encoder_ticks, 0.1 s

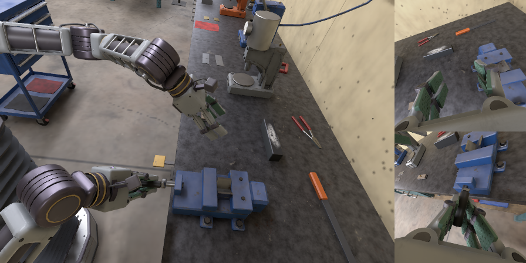R joints 46 30 -43 110 -130 73 65, 626 -6 101, 50 52 -69, 1 -80 -60, 17. L joints 78 31 -64 84 -136 78 47, 795 151 194, 70 1 -71, 1 -100 -1, 70. Torso joints 298. Camera 703 -271 599, 7 68 -73, 99 4 13
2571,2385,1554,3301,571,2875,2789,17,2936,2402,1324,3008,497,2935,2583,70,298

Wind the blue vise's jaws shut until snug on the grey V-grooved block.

2541,2412,1554,3303,572,2851,2771,12,2936,2400,1323,3004,498,2935,2582,70,298
